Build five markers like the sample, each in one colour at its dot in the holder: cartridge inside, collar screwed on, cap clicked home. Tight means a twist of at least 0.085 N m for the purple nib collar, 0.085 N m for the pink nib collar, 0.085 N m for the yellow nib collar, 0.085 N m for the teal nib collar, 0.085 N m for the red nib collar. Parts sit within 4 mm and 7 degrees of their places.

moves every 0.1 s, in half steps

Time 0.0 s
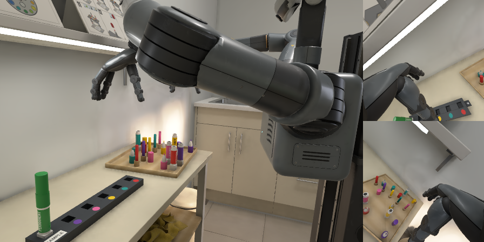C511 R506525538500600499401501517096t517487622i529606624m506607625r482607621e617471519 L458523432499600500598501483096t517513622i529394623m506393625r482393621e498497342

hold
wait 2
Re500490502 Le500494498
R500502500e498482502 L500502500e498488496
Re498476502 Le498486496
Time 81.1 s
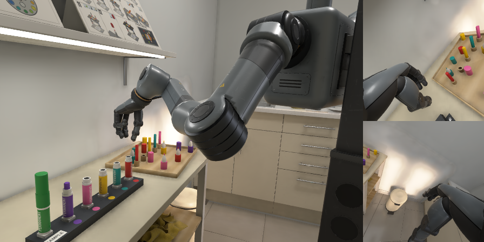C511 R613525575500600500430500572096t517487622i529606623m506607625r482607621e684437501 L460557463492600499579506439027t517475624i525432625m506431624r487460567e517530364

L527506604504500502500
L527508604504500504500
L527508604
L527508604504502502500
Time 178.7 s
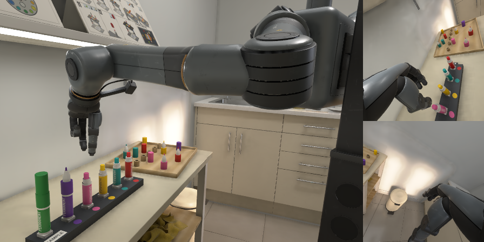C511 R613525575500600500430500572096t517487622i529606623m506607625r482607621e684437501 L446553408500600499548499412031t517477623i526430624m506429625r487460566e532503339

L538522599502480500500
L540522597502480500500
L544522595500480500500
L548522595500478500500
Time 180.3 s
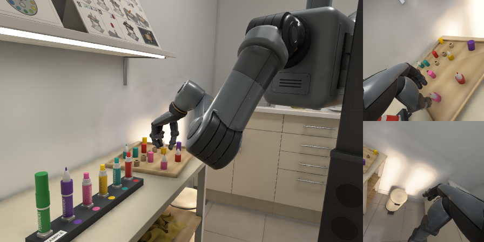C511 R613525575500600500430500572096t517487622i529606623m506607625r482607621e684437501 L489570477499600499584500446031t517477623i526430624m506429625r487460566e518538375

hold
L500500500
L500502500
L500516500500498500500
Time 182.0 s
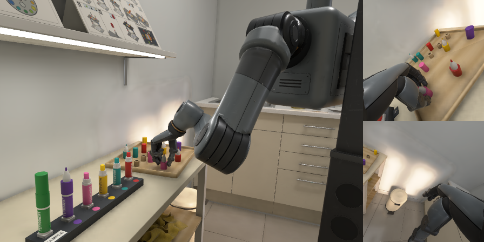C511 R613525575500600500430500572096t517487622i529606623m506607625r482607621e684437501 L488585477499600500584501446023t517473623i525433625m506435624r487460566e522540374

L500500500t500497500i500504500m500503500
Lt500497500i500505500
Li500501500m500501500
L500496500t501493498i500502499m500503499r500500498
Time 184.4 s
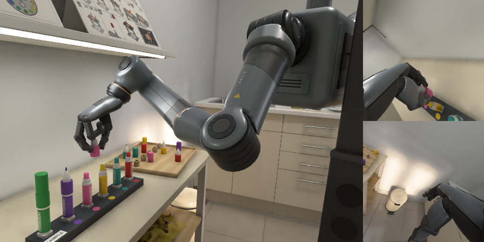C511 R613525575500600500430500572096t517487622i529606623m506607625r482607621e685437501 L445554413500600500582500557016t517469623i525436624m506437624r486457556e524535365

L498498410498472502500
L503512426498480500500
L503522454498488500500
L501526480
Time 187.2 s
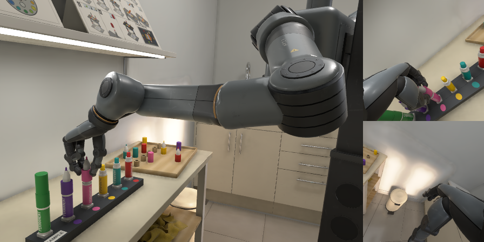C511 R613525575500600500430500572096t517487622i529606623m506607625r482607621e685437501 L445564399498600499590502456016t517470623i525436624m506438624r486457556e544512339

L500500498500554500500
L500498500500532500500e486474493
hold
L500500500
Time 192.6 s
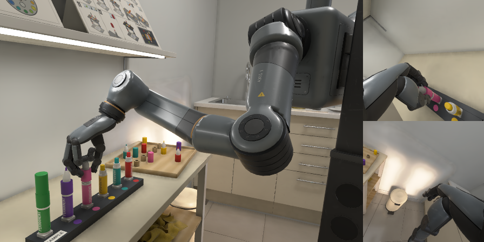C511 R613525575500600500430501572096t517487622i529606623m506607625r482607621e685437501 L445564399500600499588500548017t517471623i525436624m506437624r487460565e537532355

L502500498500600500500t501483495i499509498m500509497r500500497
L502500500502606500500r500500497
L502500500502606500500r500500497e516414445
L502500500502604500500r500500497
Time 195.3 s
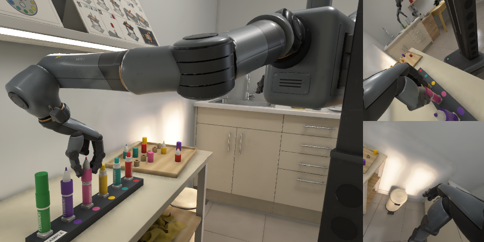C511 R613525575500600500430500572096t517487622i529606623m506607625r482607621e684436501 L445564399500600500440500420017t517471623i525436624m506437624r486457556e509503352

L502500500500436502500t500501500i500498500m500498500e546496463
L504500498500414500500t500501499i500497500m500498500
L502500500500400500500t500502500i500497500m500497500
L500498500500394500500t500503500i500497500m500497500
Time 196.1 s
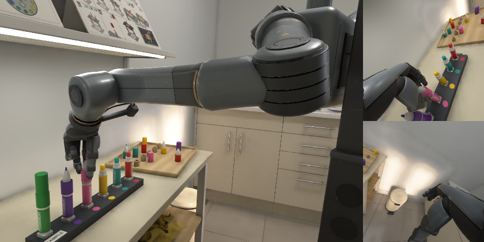C511 R613525575500600500430500572096t517487622i529606623m506607625r482607621e684437501 L445564399500600499567499426028t516476623i526431624m506431625r487458560e538507339

L500500504500400502500r500501505e545574525
L498500504500398502500r500501505
L498500504500394502500
L498500502498392502500t501500500
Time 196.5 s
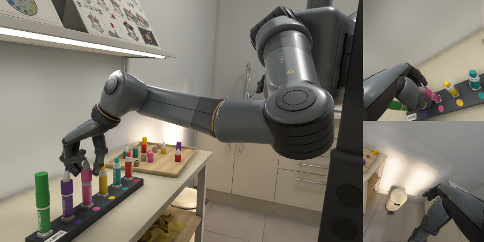C511 R613525575500600500430500572096t517487622i529606623m506607625r482607621e684437501 L445564399501600500600499494028t516476623i526431624m506431625r487460566e544524346

L498500502496394502500
L498500502498404500500e446548561
L498500502498418500500e445530549
L498498500496448500500
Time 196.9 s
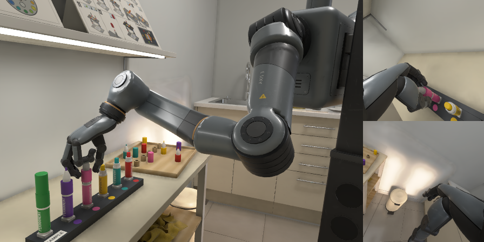C511 R613525575500600500430500572096t517487622i529606623m506607625r482607621e685436501 L445564399500600501580500561028t517476623i526431624m506431625r487460567e535535359

hold
hold
L502500500500500500500
hold
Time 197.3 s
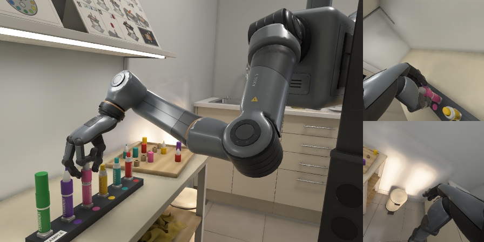C511 R613525575500600500430500572096t517487622i529606623m506607625r482607621e685437501 L445564399500600500574500568028t517476623i526431624m506431625r487460567e533536361

L500500502t500499500m500501500
Lt500495500i500504500m500505500
L500500500
Lt500496500i500504500m500505500
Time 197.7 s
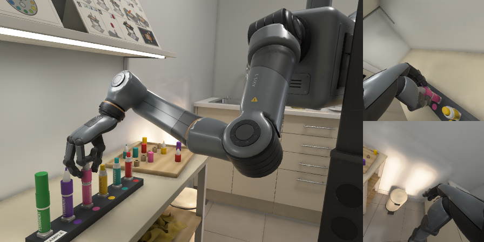C511 R613525575500600500430500572096t517487622i529606623m506607625r482607621e684437501 L445564399500600500574500568023t517473624i525433624m506434625r487460567e533536361

Lt499500500i500500501m500501500
Lt500494498i500502499m500503498r500500499
Lt501491498i500503499m500504498r500500497
L500500500500522500500t501493498
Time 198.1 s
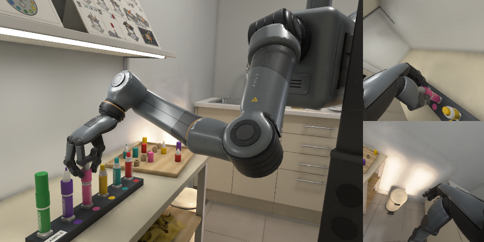C511 R613525575500600500430500572096t517487622i529606623m506607625r482607621e684437501 L445564399500600500574500568018t517470623i525435624m506435624r487460565e533536361

L500500500500554500500t501492498i500503499m500505498r500500497
L502500500500582500500t501491498i500504499m500506498r500500497e546450437
L502500498502598500500t500489497i500505499m500507498r500500497
L502500498502606500500t500488497i500506499m500507498r500500497
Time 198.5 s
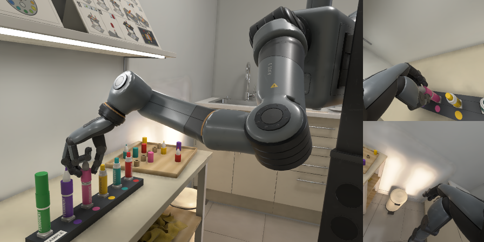C511 R613525575500600500430500572096t517487622i529606623m506607625r482607621e684436501 L445564400500600499596500528017t518469623i525436624m506436624r487460562e541527349

L502500500502606500500t500486496i499507498m500508497r500500497
L500500500502604500500t500485495
L500500498502600500500m500508497r500499498
L500502498502594500500r500499498
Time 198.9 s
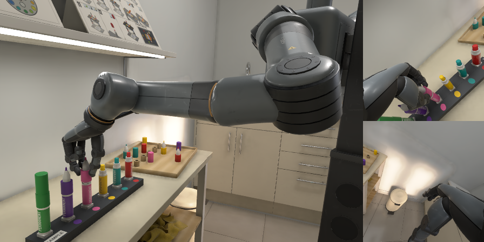C511 R613525575500600500430500572096t517487622i529606623m506607625r482607621e684436501 L445565399500600499583499444016t517469623i525436624m506436624r487459558e541508339

L500502498502592500500
L498500498502594498500
L498500500502600498500r500498499
L498500502502604498500
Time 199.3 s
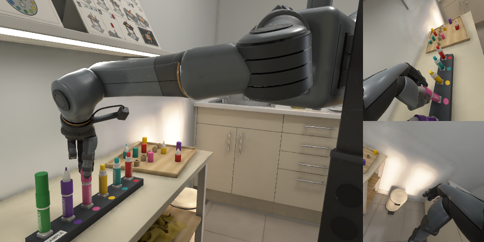C511 R613525575500600500430500572096t517487622i529606623m506607625r482607621e685436501 L445565399499600499525499403016t517469623i525436624m506436624r487458557e529501340

L500500502502606498500
L500500500500604498500
L500500500500592498500
L498500500500568498500
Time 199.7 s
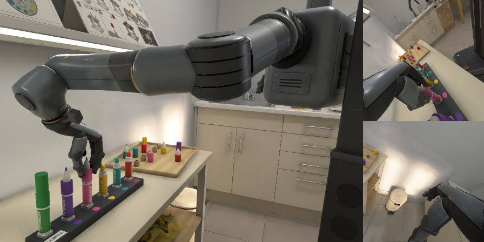C511 R613525575500600500430500572096t517487622i529606623m506607625r482607621e685436501 L445565399499600500453499412016t517469623i525436624m506436624r486457556e512502349

L500500500500536498500
hold
Lt500489497i500505499m500507498
Lt500491498i500504499m500506498
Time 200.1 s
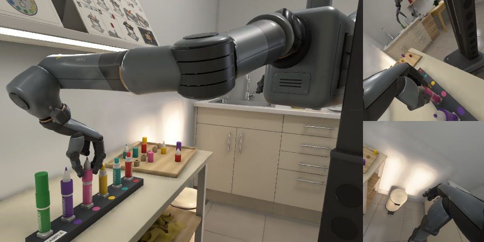C511 R613525575500600500430500572096t517487622i529606623m506607625r482607621e685436501 L445565399499600500439500420016t517469623i525436624m506436624r486457556e509502352

Lt500492498m500505498
L498498500t500496499i500502499m500503499
Lt500499500i500500499m500499500
L500498500500478500500t500501500i500499500
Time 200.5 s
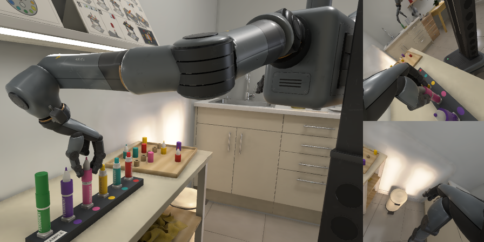C511 R613525575500600500430500572096t517487622i529606623m506607625r482607621e684436501 L445565399500600500440500420018t517470623i525436624m506436625r486457556e508502352

L502498500500446502500t500501500i500498501m500498500e538496468
L502498500500418502500t500502500i500498501m500498500
L502498500500402500500t500502500i500497500m500497500
L502500500500396500500
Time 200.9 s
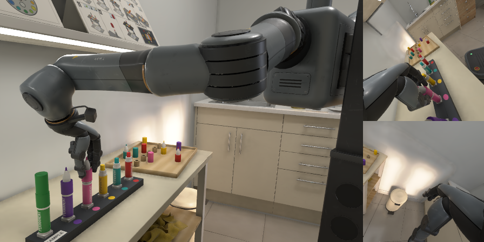C511 R613525575500600500430500572096t517487622i529606623m506607625r482607621e684437501 L445564399499600499491499400023t517472623i525433625m506433625r486457556e521502344

L500500500500394500500t500502500m500498500r500502504
L500500500500398502500t500502500i500499500r500501505e578508473
L502500502500402502500t500502500r500501505e577550493
L502500504500402502500t500502500i500499500r500501505e566568508
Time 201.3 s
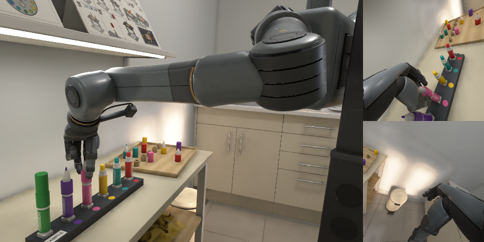C511 R613525575500600500430500572096t517487622i529606623m506607625r482607621e684437501 L445565399501600499563499422027t517474623i526431624m506431625r487458561e537506338

L498498504500400502500r500501505
L498500504500398502500r500501504
L498500504500396502500
L498500504498394502500
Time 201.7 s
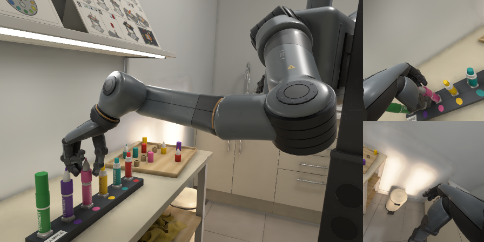C511 R613525575500600500430500572096t517487622i529606623m506607625r482607621e684437501 L445564399501600500598499478028t517476623i526431624m506431625r487459566e544522345

L498500502498394502500r500500501
L498500502498400502500
L500500502496414500500e446540555
L500500502496440500500
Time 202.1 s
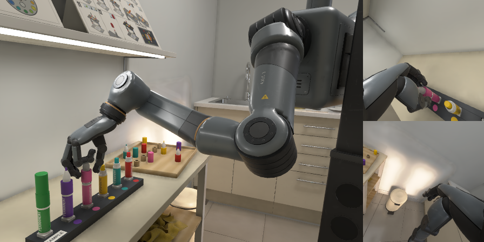C511 R613525575500600500430500572096t517487622i529606623m506607625r482607621e685437501 L445564399499600501582500558028t517476623i526431624m506431625r487460567e536535358

L500498500498472500500
hold
hold
L500500500
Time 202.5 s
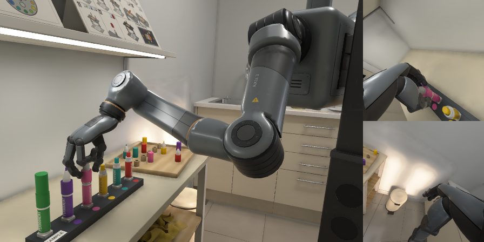C511 R613525575500600500430500572096t517487622i529606623m506607625r482607621e685437501 L445564399499600500574501567028t517476623i526431624m506431625r487459567e534536361

hold
Lt500499501i500501501m500503500
Lt500496500i500504500m500505500
L498502500t500495500i500505500m500505500
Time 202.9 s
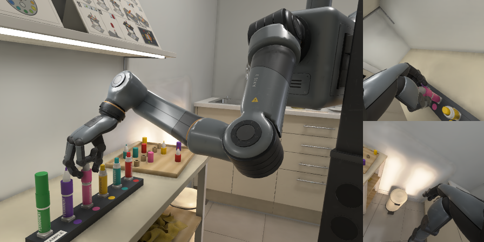C511 R613525575500600500430500572096t517487622i529606623m506607625r482607621e685437501 L445564399499600500574501567025t517475624i525432625m506433625r487459567e533536361

Lt500495500i499506500m500504500
Lt500501500i500501500m500501500
Lt501495498i500502499m500504498r500500499
L500500500500502500500t501487496i500504498m500506497r500500497
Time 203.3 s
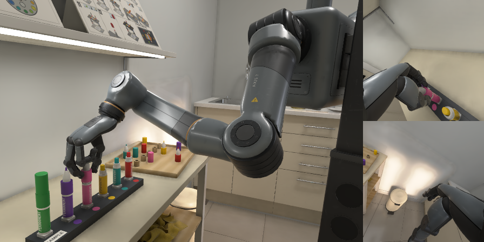C511 R613525575500600500430500572096t517487622i529606623m506607625r482607621e685437501 L444564399499600500574501567020t517473623i525436625m506436625r487459567e533536361

L500500498500528500500t502482495i499507498m500508497
L502500498500560500500m500508497r500500497
L502500498500584498500i499507498m500509497r500500497e544446435
L502500500500600498500t500485496r500500497
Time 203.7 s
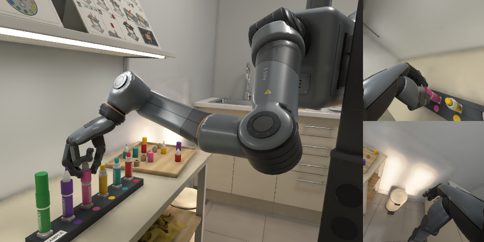C511 R613525575500600500430500572096t517487622i529606623m506607625r482607621e685437501 L445564399500600499594500534016t518470623i525437624m506436624r487459563e539530352

L502500500502606500500r500500497
L502500500502606500500r500500497e518416441
L500500500502602500500
L500502498504598500500r500499497
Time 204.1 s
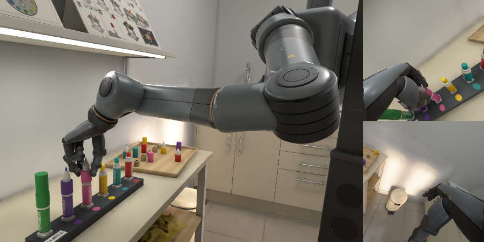C511 R613525575500600500430500572096t517487622i529606623m506607625r482607621e685437501 L445565400500600498590499457016t517470623i525437624m506436624r487459559e542512340

L500502498504596500500
L498502498502594500500e450456499
L498502498502594498500r500499499
L498502500502600498500
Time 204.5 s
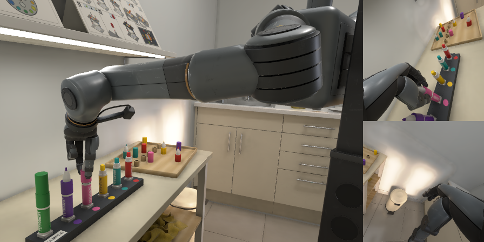C511 R613525575500600500430500572096t517487622i529606623m506607625r482607621e685436501 L445565399499600499540499408016t517470623i525437624m506436624r487458557e532501339

L498500502502606498500
L500500500502606498500
L500502500500600498500
L498500500500586498500
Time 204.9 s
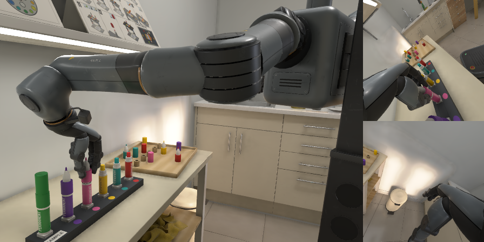C511 R613525575500600500430500572096t517487622i529606623m506607625r482607621e685436501 L445565399499600500464499407016t517470623i525437624m506436624r486458556e515503348

L498500500500562498500
L500500500500530500500
hold
Lt500487496i500505499m500508497
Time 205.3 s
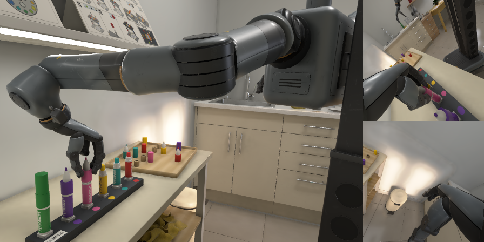C511 R613525575500600500430500572096t517487622i529606623m506607625r482607621e685436501 L445565399499600500439499420016t517470623i525437624m506436625r486458556e509503352

Lt500490497i500504499m500507497
Lt500491498i500503499m500506498
Lt500496499i500502499m500503499
L500498500t500499500i500500499m500499500
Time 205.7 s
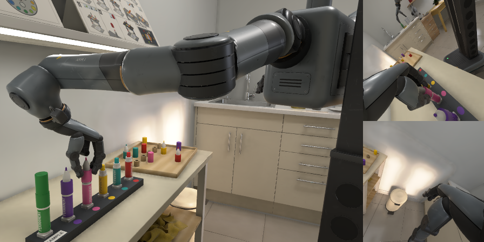C511 R613525575500600500430500572096t517487622i529606623m506607625r482607621e684436501 L445565399499600500440499420018t517471623i525437624m506436625r486458556e509503352

L500498500500478500500t500501500i500499500e513494487
L500498500500446500500t500501500i500498500m500498500
L502500500500420500500t500502500i500498501m500498500
L502500500500402500500t500503500i500496501m500497500
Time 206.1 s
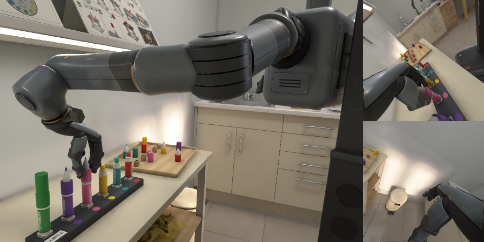C511 R613525575500600500430500572096t517487622i529606623m506607625r482607621e685437501 L445565399499600499472499404022t517472623i525435624m506434625r486458556e516502347

L502498500500396500500i500498500e583492453
L500500500500394502500m500497500r500501502
L500500500500398502500t500501500i500499500r500501505e578512475
L502500502500402502500t500501500i500498500m500499500r500501505e579552493
